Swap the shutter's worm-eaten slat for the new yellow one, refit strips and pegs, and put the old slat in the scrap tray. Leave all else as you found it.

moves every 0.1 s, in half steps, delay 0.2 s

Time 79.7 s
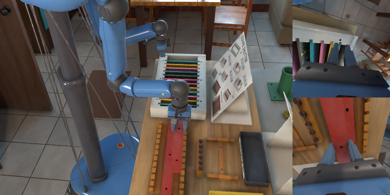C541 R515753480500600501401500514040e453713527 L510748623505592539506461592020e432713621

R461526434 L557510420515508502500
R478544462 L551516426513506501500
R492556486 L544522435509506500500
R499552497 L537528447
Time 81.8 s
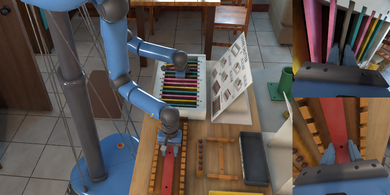C541 R506770466500600500401500514040e455713527 L530766598507586550512449585020e456704605

L500500500500500500480
hold
hold
hold
hold
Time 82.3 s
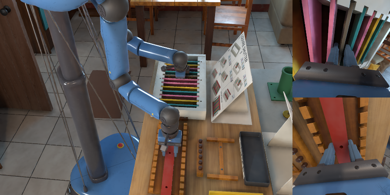C541 R506770466500600500401500514040e455713527 L530766598507586550512449585012e456704605

hold
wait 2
R499500502501502498515
hold
R500502500500500500500
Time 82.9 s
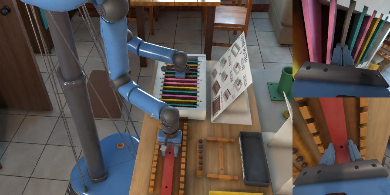C541 R506770466500600500401500514040e455713528 L530766598507586550512449585007e456704605

hold
R500500500
hold
R500490500 L498496499
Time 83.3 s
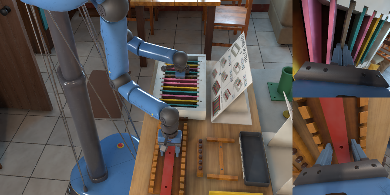C541 R506770466500600500401500514055e455713528 L530766598507586550512449585007e456704605

R500472500 L499492497
R504458493500504500500 L499486493
R514450483502512501500 L498478487
R524456474502522501500 L497468480
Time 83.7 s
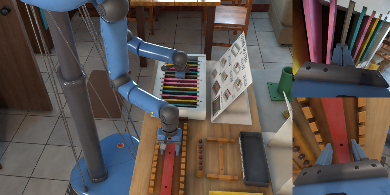C541 R507765466500600500401500516055e455713527 L530765597507586550512449585007e456704605

R529474468500530500500 L498462476
R531486465500534500500 L498456476
R533490461500536500500 L496454475
R534492460500536500475 L488450489
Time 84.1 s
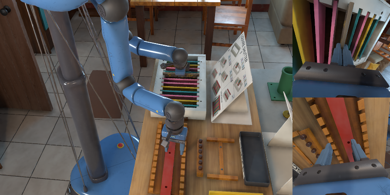C541 R513758459500600500407500536055e462713519 L529757592508586550512449585007e456704603

R533492461500536500500 L474442513499502502500
R535492462500536500500 L461450545496506503500
R536492461500536500500 L450474573491510504500
R536492461498536499500 L444494588487512507500
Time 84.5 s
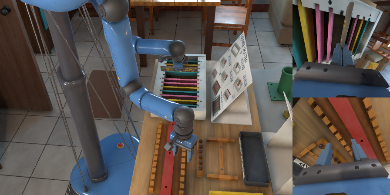C541 R520757450500600501420499561055e469712510 L524745594508587548515451586007e451706606

R533492461498536499500 L444500590486514508500
R533494461500536500500 L445500589486514508500
R533498461500536500500 L445498586484514507500
R533498461500534500500 L445498586485514506500
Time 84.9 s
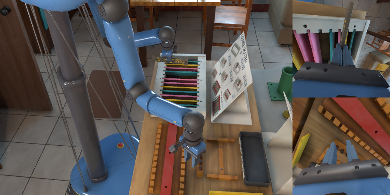C541 R528755441500600500440500580030e477709501 L512744614508592537526462589007e435712618

R533498461498534499500 L444498588487514507500
R535498462498536499500 L444498588487514507500
R535498462500536500500 L444498588487514507500
R536498461500536500500 L444498588487514507500
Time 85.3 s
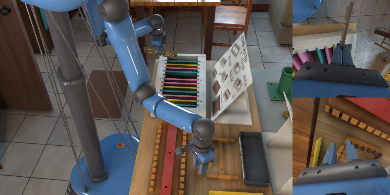C541 R536755433500600500465500594030e484705493 L500744633507597525538474589007e421713624

R534498460500536500500 L445498586485514506500
R534500460498536499500 L445498586485514506500
R533500461498536499500 L446498587487514507500
R535504462500530500500 L445498589489514508500
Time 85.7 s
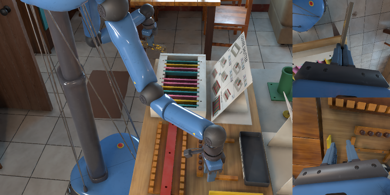C541 R543755424500600500492500600030e491698485 L488743652505599513548486586007e414713621

R534510464500522500500 L446498587491514504500
R530516467498514499500 L455498576496512500500
R525518473 L467498555498508499500
R516514479 L481500533500506500500
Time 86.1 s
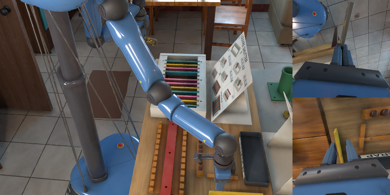C541 R551758416500600500510500600030e499689476 L477743670505600505557494582007e417713620

R508506491 L493500512
R501500498500500500500
hold
hold
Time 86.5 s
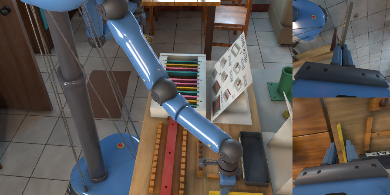C541 R553760413500600500510500599030e502685473 L474742674505600504560494580007e417713621

hold
R499510502
R498522503
R499528502
R500530500
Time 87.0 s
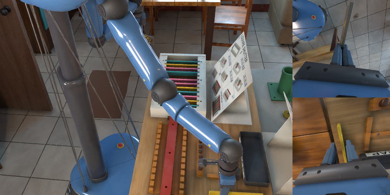C541 R553761414500600500510500599030e502685473 L474743675505600504560494580007e418713621

R500524500
R499516502
R500506500
L499500502
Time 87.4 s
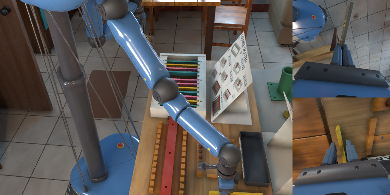C541 R553767414500600500510500599030e503683471 L474742674505600504560494580007e418713621

hold
R500500500500500500470
hold
hold
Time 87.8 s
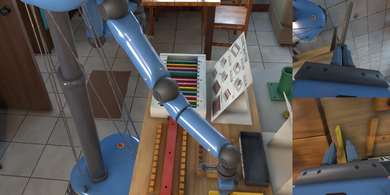C541 R553768414500600500510500599030e503682471 L474743675505600504560494580007e418713621

hold
hold
hold
hold
hold
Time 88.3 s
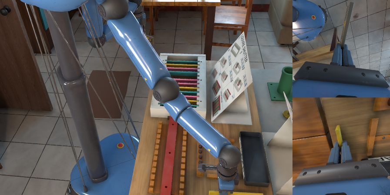C541 R553768414500600500510500599007e503682471 L474743675505600504560494580007e418713621

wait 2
R500494500
R500486500
R500462500
R498438503
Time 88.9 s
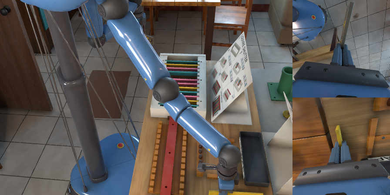C541 R553766414500600500510500599007e503683471 L474743675505600504560494580007e418713621

R494424522
R491424545504500500500
R483450575509500500500
R478480600512500500500
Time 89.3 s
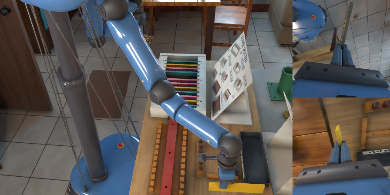C541 R552751419500600501510499599007e498691478 L474743675505600505560494580007e418713621

R477498611512502500500
R477500611512502500500
R477500611512500500500
R478500609512500500500
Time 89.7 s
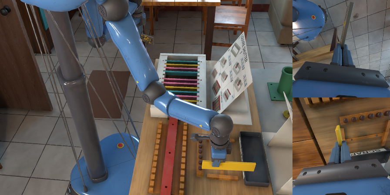C541 R547749441501600508511492599007e490702492 L474743675505600504560494580007e418713621

R478502609511500497500
R477502611509500496500
R477500611509500496500
R479500610508500493500
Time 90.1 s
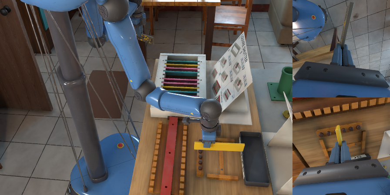C541 R542749465503599515511485598007e480709506 L474743675505600505560494580007e418713621

R479500610510502494500
R477500611512502495500
R478500609513500498500
R478500609513500501500
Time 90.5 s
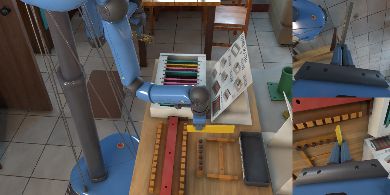C541 R538748489508597521511478597007e467713517 L474743675505600504560494580007e418713621

R477498611516500504500
R474498612517500507500
R475500610514500503500
R477500611513500501500
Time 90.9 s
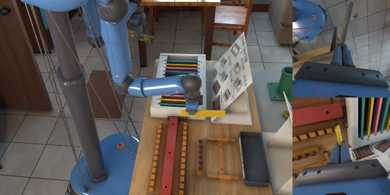C541 R532748514505595530512469594007e457713523 L474743675505600504560494580007e418713621

R477498611512500500500
R478498609513502498500
R478500609513502498500
R477500611513500498500
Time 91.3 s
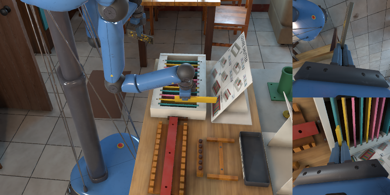C541 R528748538505592538512462592007e447713524 L474743675505600504560494580007e418713621

R478498609513500498500
R478498609512502500500
R478500609512502500500
R478502605513500498500
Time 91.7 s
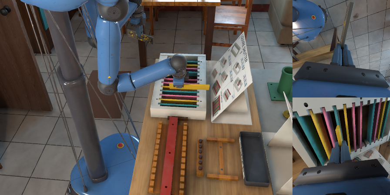C541 R523748562507589545513455588007e442712519 L474743675505600504560494580007e418713621

R483506587510500499500
R487510568
R488514558504500500500
R489514551
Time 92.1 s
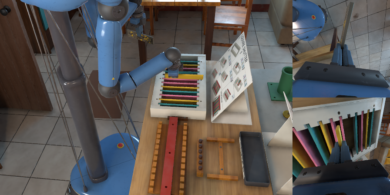C541 R519749581507587549512450586007e445712515 L474743675505600504560494580007e418713621

R492514543
R493512533
R495508518
R499502506
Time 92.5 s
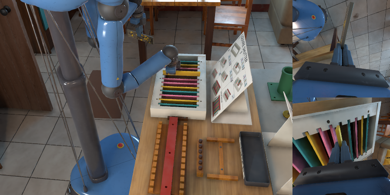C541 R517752590507586551512449585007e448712515 L474743675505600504560494580007e418713621

hold
hold
R499502502
R500506504
R501510507498500499500
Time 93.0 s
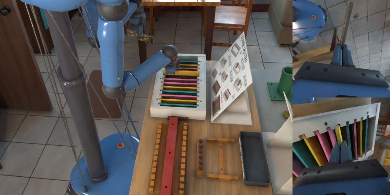C541 R517753591507586551512449585007e448712515 L474743675505600504560494580007e418713621

R502512508
R501514510
R501516510
R502510505
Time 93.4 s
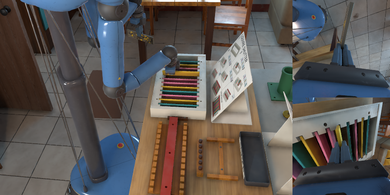C541 R517755593507586550512449585007e449712516 L474743675505600504560494580007e418713621

hold
hold
R500508504
R501520510
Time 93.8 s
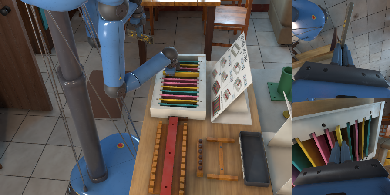C541 R517757594508586550512449585007e450713516 L474743675505600504560494580007e418713621

R502528517
R501532519
R502528517
R502522513
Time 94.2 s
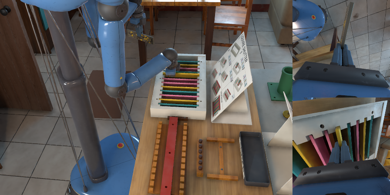C541 R517762597507586550512449585007e452713517 L474743675505600504560494580007e418713621

R502514508
R500508504
hold
hold
